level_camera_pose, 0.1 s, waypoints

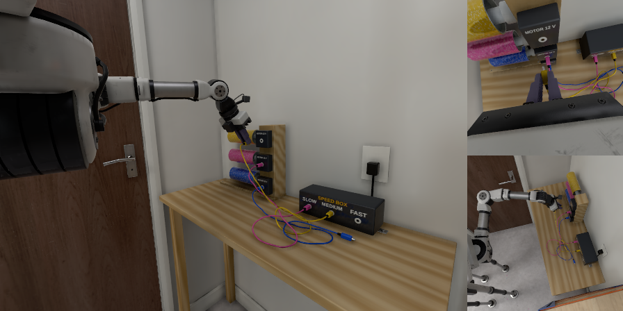R 45 79 807, 43 82 39, 68 -2 -73, 12. Base. Camera 345, -1 16 99, 100 4 0
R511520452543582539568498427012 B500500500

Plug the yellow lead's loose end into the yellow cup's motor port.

R516518455544582538567499426000 B500499500
